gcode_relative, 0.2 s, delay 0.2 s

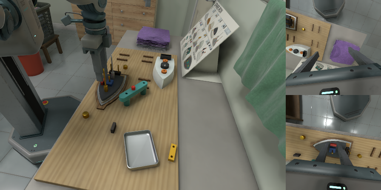R 401 -366 85, 0 0 -100, 41 91 0, 42. L 660 -14 263, 0 0 -100, 0 100 0, 128. Base. Camera 394 -882 448, 24 69 -68, 96 -28 6

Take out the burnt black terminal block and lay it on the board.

T1 G91 G1 X13.1 Y12.7 Z27.1 A-0.1 B0.1 C20.8 S41.7
